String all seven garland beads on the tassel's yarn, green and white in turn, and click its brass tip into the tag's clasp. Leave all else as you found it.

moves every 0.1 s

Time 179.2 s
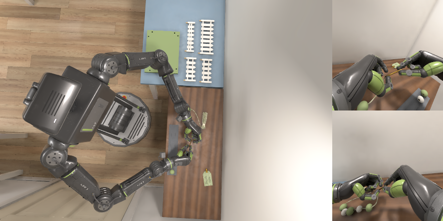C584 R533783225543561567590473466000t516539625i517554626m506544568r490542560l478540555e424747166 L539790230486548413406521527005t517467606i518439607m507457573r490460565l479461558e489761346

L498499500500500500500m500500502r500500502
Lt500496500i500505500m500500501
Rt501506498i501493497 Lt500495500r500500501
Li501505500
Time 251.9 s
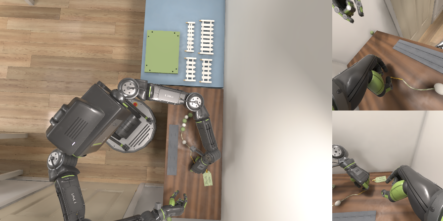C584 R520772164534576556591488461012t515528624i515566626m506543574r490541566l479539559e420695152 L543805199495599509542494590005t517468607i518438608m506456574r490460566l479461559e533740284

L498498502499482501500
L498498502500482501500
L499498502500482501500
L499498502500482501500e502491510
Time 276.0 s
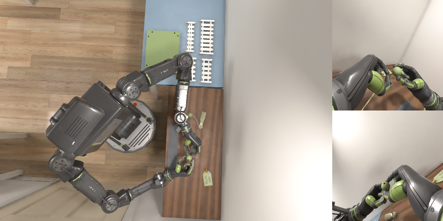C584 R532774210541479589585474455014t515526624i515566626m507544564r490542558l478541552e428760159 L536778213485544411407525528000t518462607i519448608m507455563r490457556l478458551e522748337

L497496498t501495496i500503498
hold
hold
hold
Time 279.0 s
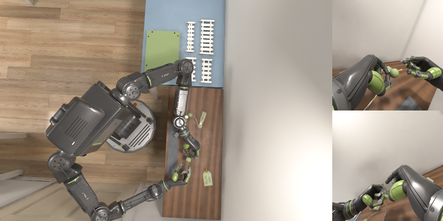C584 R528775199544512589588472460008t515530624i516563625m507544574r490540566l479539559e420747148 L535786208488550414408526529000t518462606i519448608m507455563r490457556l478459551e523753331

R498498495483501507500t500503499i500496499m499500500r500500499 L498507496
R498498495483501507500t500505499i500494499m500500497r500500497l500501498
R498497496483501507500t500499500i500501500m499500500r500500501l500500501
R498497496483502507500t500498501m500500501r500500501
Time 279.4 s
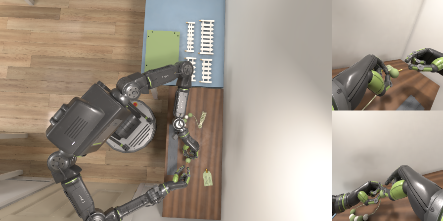C584 R527776197542539582590473466001t515535624i516558624m506544572r490540564l479539558e418737145 L535788207489552415408527529000t518462606i519448608m507455563r490457556l478459551e523754329

R498499497482502506500
R500500499484501506500
R503505505489501505500
R505508511494500503500
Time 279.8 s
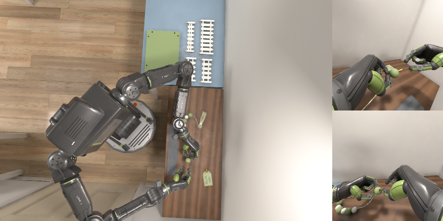C584 R528778196539560570592474470006t515532625i516561625m506544574r490540566l479539560e419733145 L535788207489552415408527529000t518462606i519448608m507455563r490457556l478459551e523754329

R503506508497500501500
R500501502
hold
hold
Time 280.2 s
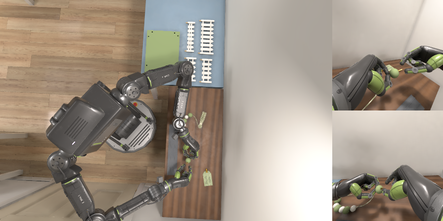C584 R529779198539562568592474471006t515532625i516561625m506544574r490540566l479539560e420736145 L535788207489552415408527529000t518462606i519448608m507455563r490457556l478459551e523754329

hold
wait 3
R498499501
hold
hold
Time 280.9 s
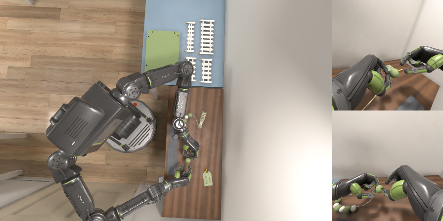C584 R529780198539562568592474471006t515532625i516561625m506544574r490540566l479539560e420736145 L535788207489552415408527529000t518462606i519448608m507455563r490457556l478459551e523754329

hold
R500504508501500499500
R501508513501501498500
R500506509 Lt502495498i501504498
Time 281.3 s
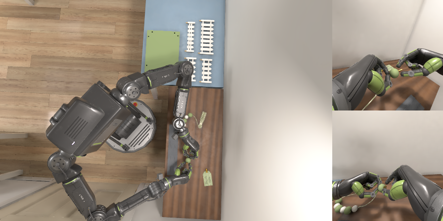C584 R529782202540561568592473470006t515532625i516561625m506544574r490540566l479539560e419743147 L535788207489552415408527529000t518462606i519448608m507455563r490457556l478458551e523754329

hold
hold
hold
hold
R498498500t500506500i500497501
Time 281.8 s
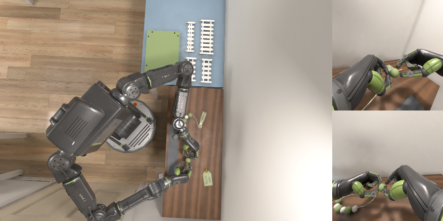C584 R529782202540561568592473470006t515532625i516561625m506544574r490540566l479539560e419745147 L535788207489552415408527529000t518462606i519448608m507455563r490457556l478458551e523754329

R498498499
R498498499t500506500i500495500
Rt500505500i501493500
Rt500505500i501494500
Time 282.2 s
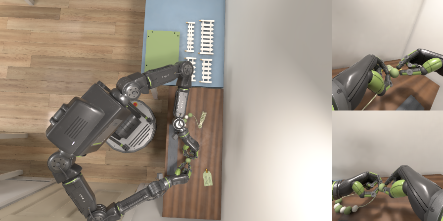C584 R529782202540561568592473470000t515538625i516557626m506544574r490540566l479539560e419745147 L535788207489552415408527529000t518462606i519448608m507455563r490457556l478459551e523754329

Rt500503499i501495499
Rt500504498i500495498m500500499r500500499l500500499
Ri500496498m500500497r500500497l500500498
Rl500500497
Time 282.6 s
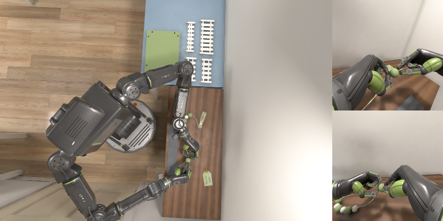C584 R529782202540561568592473470000t515539624i516555626m506544573r490540565l479539559e419745147 L535788207489552415408527529000t518462606i519448608m507455563r490457556l478458551e523754329

Rt501504499i501497499m500500497
Rr500501498l500501498
hold
hold
Rt500505498i500495498m500500499 Lt500498499i500502499
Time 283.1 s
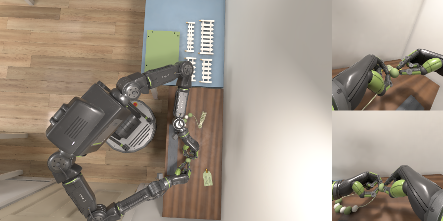C584 R529782202540561568592473470000t515539624i517555626m506544570r490541562l478540556e419745147 L535788207489552415408527529000t518462606i519448608m507455563r490457556l478459551e523754329

Rt500506498m500500498r500500499l501500499 Lt499500500i500501500
Rt501506498 Lt500502500i500498500
Rr500501498 Lt500505500i500495500
Rm500500499 Lt500509500i499488500m500501503r500501502l500500501
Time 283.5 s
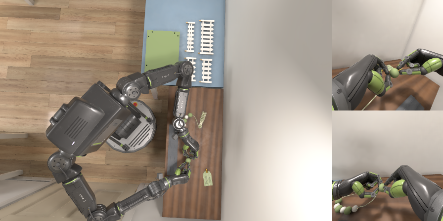C584 R529782201540561568592473470000t515540624i516555626m506544568r490541561l479540555e419745147 L535788207489552415408527529000t518464606i519446608m507455563r490457556l478459551e523754329

Lt500507502m500501506r500502504l500501504
Lt500503500i499494500m500501507r500501503l500501503
Lm500500506r500501506l501502505
Lm500500505l501500503
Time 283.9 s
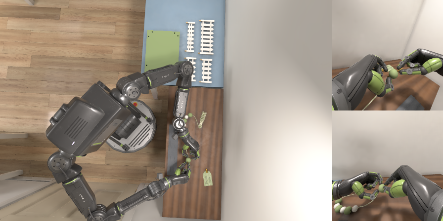C584 R529782201540561568592473470000t515540624i516555626m506544568r490542560l479540555e419745147 L535788207489552415408527529009t518470607i518436608m507457571r490459561l478460555e523754329

Lr500501505
L499495504498501500500r500500502l500500502
L499490512493503502500r500500502
L499490514493503502500
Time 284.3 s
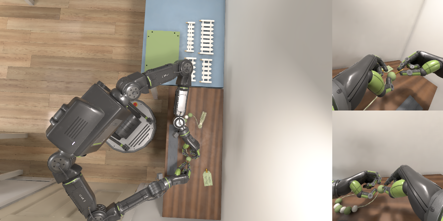C584 R529782201540561568592473470000t515540624i516555626m506544568r490542560l479540555e419745147 L535786210486548413408527529008t518470606i518436608m507457574r490460565l478460558e522753332

hold
Ll501500501
L499498499
Ll501501501
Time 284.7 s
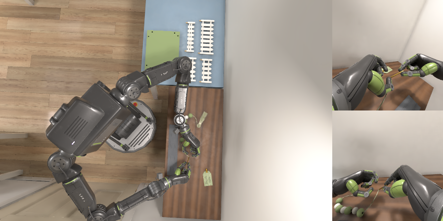C584 R529782201540561568592473470000t515540624i516555626m506544568r490542560l479540555e419745147 L535785211485545412408527530008t518470606i518436608m507457574r490460566l479460559e521753334

hold
hold
hold
hold
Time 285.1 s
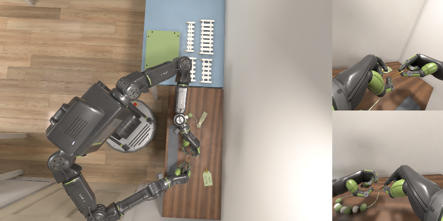C584 R529782202540561568592473470000t515540624i516555626m506544568r490542560l479540555e419745147 L535785212485545412408527530008t518470606i518436608m507457574r490460566l479461560e521753335

hold
hold
hold
hold
